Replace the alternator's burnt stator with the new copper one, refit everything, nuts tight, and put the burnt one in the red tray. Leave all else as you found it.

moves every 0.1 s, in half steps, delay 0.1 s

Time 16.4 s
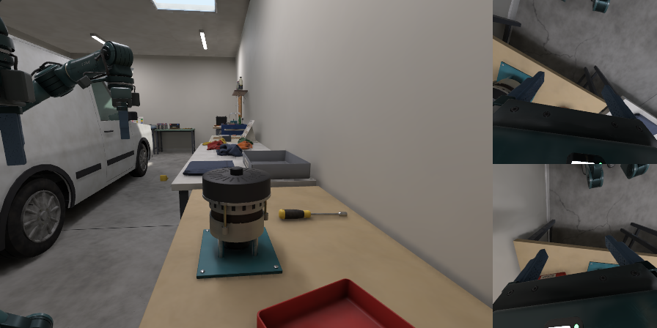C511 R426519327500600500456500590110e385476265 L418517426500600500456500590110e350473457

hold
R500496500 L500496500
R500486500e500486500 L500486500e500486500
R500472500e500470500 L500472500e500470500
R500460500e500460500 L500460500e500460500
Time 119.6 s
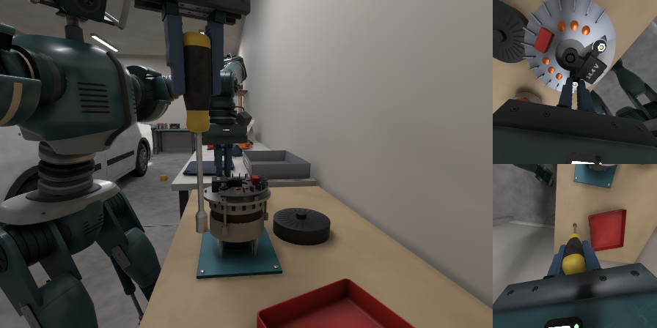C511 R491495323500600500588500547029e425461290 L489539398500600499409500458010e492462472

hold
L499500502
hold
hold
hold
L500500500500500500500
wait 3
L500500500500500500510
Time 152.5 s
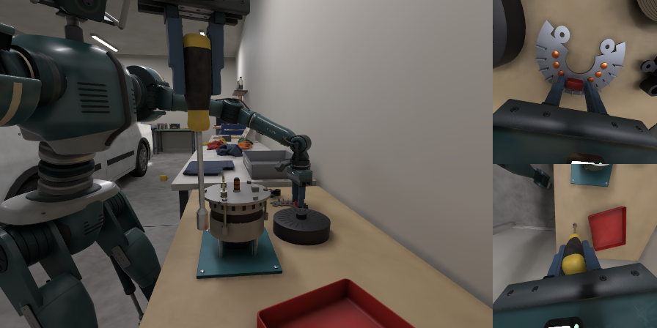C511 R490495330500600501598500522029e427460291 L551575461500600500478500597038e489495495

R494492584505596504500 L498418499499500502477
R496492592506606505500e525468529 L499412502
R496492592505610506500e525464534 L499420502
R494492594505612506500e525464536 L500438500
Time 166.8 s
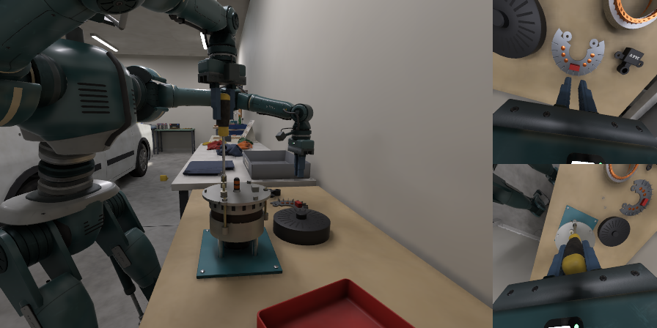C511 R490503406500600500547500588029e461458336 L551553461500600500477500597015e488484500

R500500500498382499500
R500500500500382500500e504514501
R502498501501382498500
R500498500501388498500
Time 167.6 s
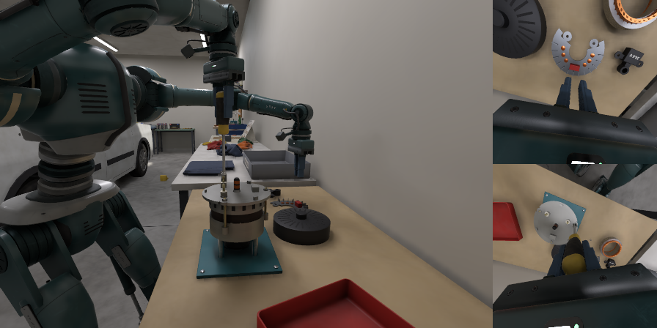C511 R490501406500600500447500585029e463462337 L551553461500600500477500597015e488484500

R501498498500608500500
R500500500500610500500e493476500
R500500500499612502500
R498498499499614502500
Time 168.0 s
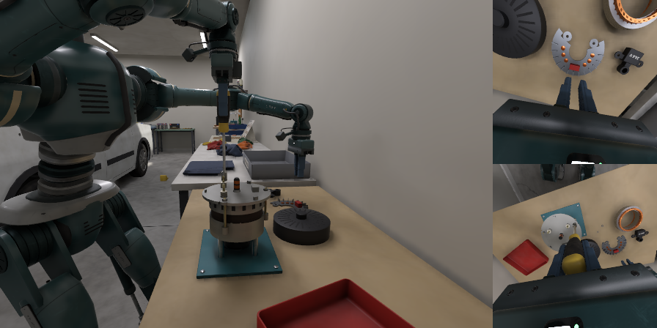C511 R490501406501600499515500599029e461458337 L551553461500600500477500597015e488484500

R498500499500614500500
R498500499500612500500
R500500500500612500500
R500500500499614502500
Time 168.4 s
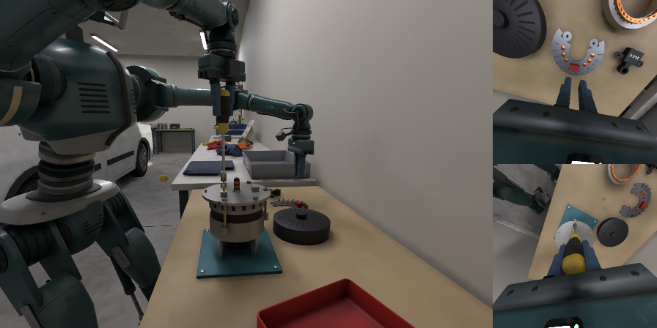C511 R490501406500600499583500555029e460454337 L551553461500600500477500597015e488484500

R500500500500612503500e489474502
R500498500500612500500
R500498497500614500500
R498500499499612502500
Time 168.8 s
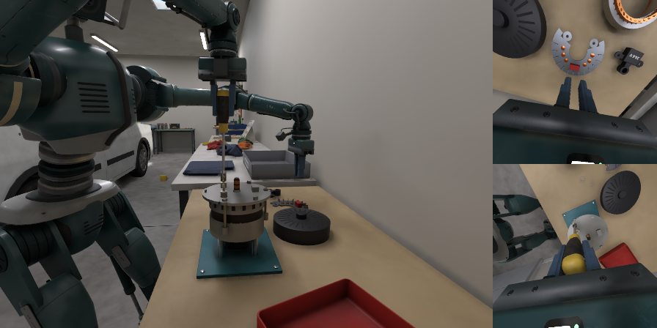C511 R490501406500600499597500474029e457448337 L551553461500600500477500597015e488484500

R500500500499612502500
R499500502499612502500
R500500500500612500500e482468507
R500500500500612500500
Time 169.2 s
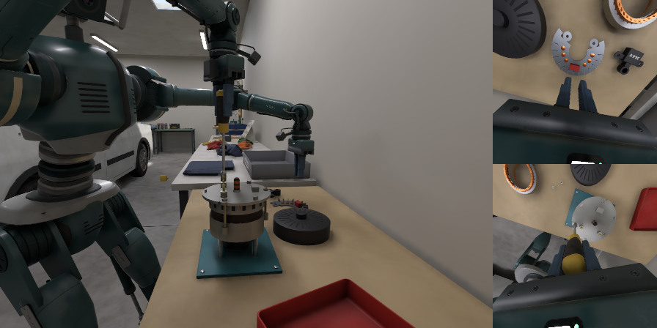C511 R490501406499600500546500411029e455443338 L551553461500600500477500597015e488484500

R500498500499614502500
R500498500499612502500
R501500498499612502500
R498500499499614502500
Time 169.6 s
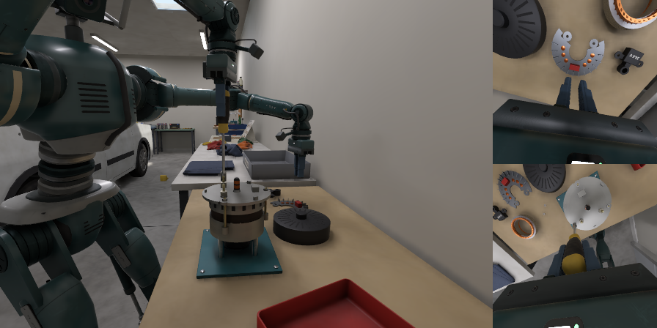C511 R490501406499600500456500410029e451437341 L551553461500600500477500597015e488484500

R498500499502614501500e474466518
R500498500500612500500
R500498500499612502500
R500500500500604503500
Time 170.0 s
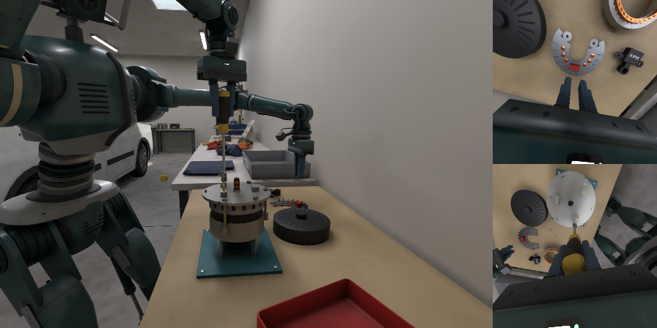C511 R489502405500600501404500473029e445430345 L551553461500600500477500597015e488484500

R500506500502566501500
R500510500500524500500
R500508500
hold
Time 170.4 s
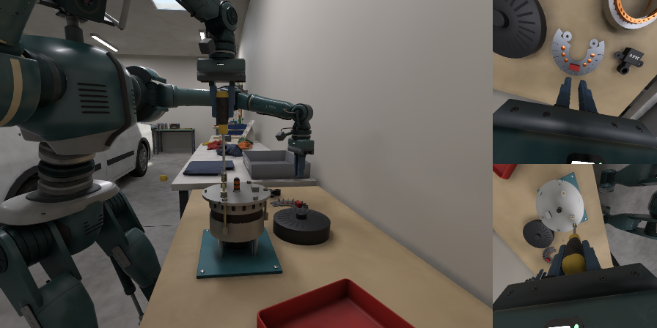C511 R489502406500600501400500503029e444428347 L551553461500600500477500597015e488484500

hold
R500508500500454500500
R500510500498406499500
R501510498500388497500
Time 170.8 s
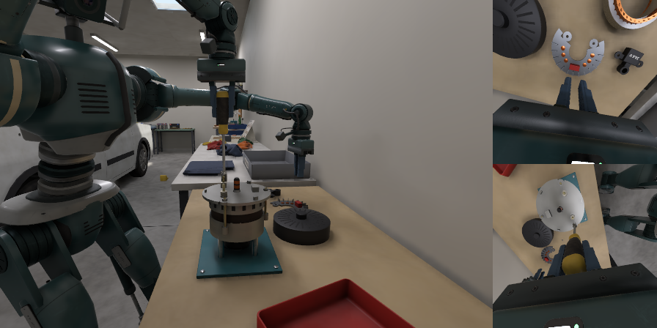C511 R489502406500600501402500481029e446430345 L551553461500600500477500597015e488484500

R501510498501386498500
R501510498501384498500
R501510498501386498500e522532484
R501510498501386498500e521530486
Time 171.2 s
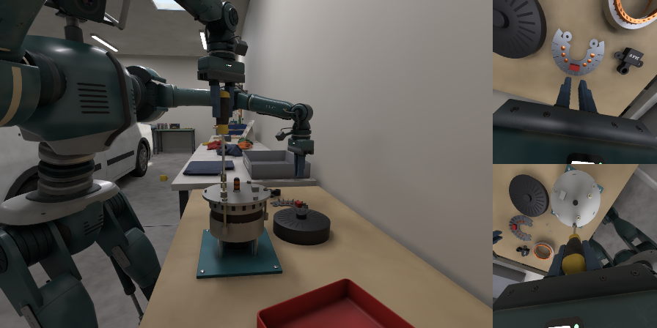C511 R489502406500600501456500410029e451437341 L551553461500600500477500597015e488484500

R500510500501384498500e522534487
R502510501500384500500e521534488
R503510500500384500500
R502510501503386500500
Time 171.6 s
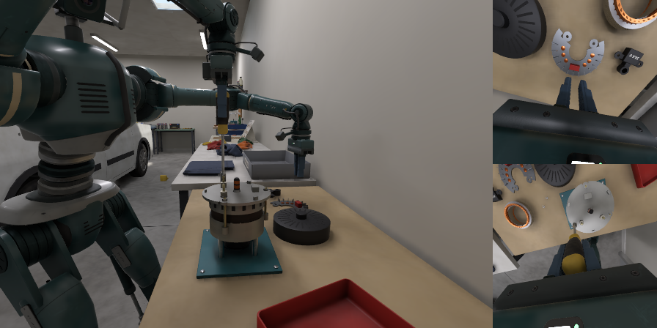C511 R489502406499600499528499404029e455443339 L551553461500600500477500597015e488484500

R500510500503386500500
R502510501503384500500
R502510501502384501500
R502510501502386501500e512528494
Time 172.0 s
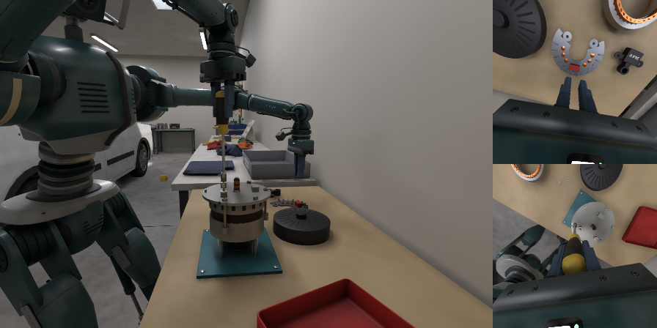C511 R490502406500600499594499465029e458449337 L551553461500600500477500597015e488484500

R500510500502384501500e510526493
R500510500502386501500e512530494
R500510500500386503500e511530496
R500510500500384503500e511528498
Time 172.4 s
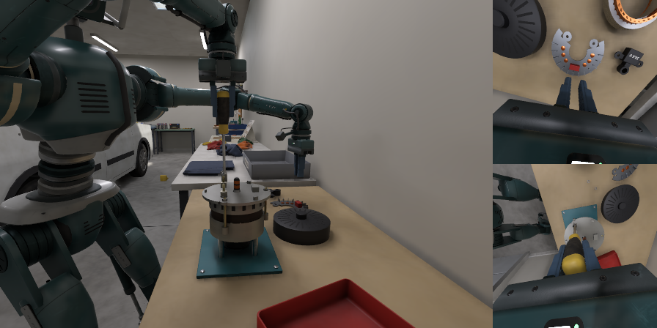C511 R490502406501600499593499537029e460454337 L551553461500600500477500597015e488484500

R500510500500386503500e511528498
R498510499500384503500e510526497
R498510499499386502500
R498510499499384502500
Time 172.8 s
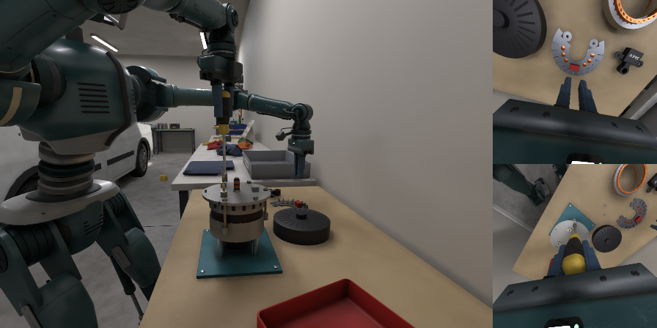C511 R490502406502600500535500594029e461458336 L551553461500600500477500597015e488484500

R501510498499386502500
R501510498499386502500
R501508498499394502500
R501500498500430500500
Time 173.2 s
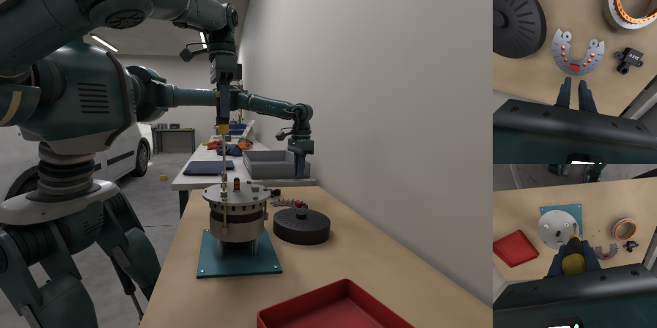C511 R490502407501600501447500585029e463462337 L551553461500600500477500597015e488484500

R501492498500480500500
R500490497499540502500
R498492499499588502500e493476500
R501498498497610500500
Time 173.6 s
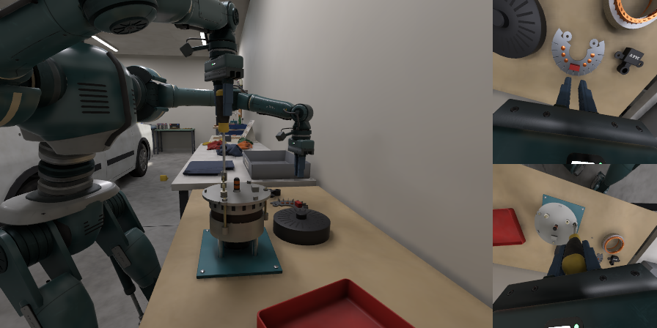C511 R490501406500600500457500590029e462460337 L551553461500600500477500597015e488484500

R501500498500612500500
R500500500500612500500
R498500499499614502500
R500498500500612500500
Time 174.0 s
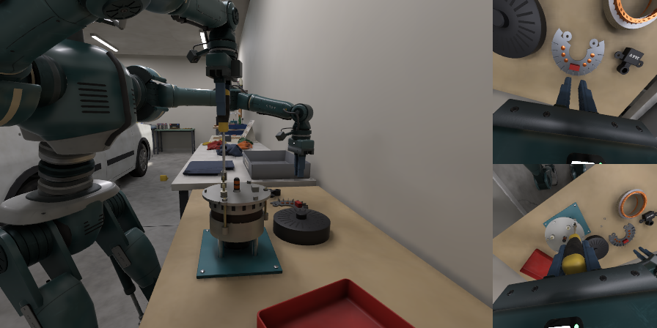C511 R490500406500600499548501588029e461456337 L551553461500600500477500597015e488484500

R500500500500612500500
R498500499499610502500e489474502
R498500499499612502500
R500500500500614500500
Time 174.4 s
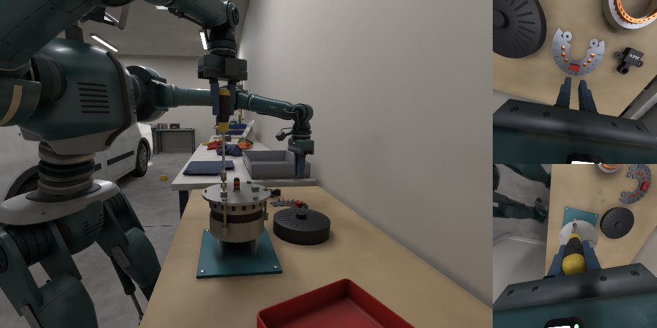C511 R490501406500600499597501523029e459451337 L551554461500600500477500597015e488484500

R500500500500612500500
R500500500499612502500
R500500500499612502500
R500500500500612500500e485470504
